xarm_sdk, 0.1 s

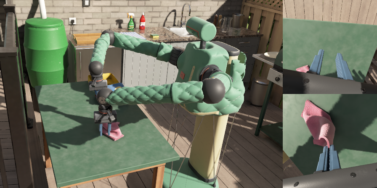R 739 -62 1002, -10 10 -99, 94 -30 -13, 3. L 829 309 1004, 1 0 -100, 98 -18 1, 30. Base. Camera 1232 1521 1856, -40 -81 -44, -91 41 7
right.set_servo_cartesian([739.0, -62.3, 1002.0, -172.6, -3.9, 71.7])
right.set_gripper_position(20)
left.set_servo_cartesian([828.6, 309.1, 1003.8, 179.5, 0.0, 79.7])
left.set_gripper_position(229)
base.move(0.0, 0.0, 0.0)

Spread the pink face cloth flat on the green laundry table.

right.set_servo_cartesian([756.4, -80.5, 978.5, -171.6, -4.4, 71.6])
right.set_gripper_position(15)
left.set_servo_cartesian([828.6, 308.8, 1003.8, 179.5, 0.0, 79.7])
